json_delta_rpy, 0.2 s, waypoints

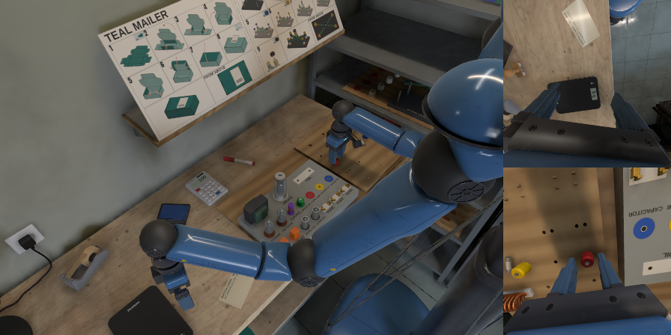R 450 -268 881, 0 0 -100, 17 99 0, 40. L 501 495 1046, 0 0 -100, -86 50 0, 94. Base. Camera 85 670 1880, 44 -52 -73, -80 -59 -7

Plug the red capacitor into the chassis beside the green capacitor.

{"right": {"position": {"x": 0.4, "y": 0.1, "z": -14.8}, "grip": 0.35}, "left": {"position": {"x": -0.1, "y": -0.1, "z": 0.1}}, "base": {"forward": -0.1, "left": 0.0, "turn_left": 0.0}}
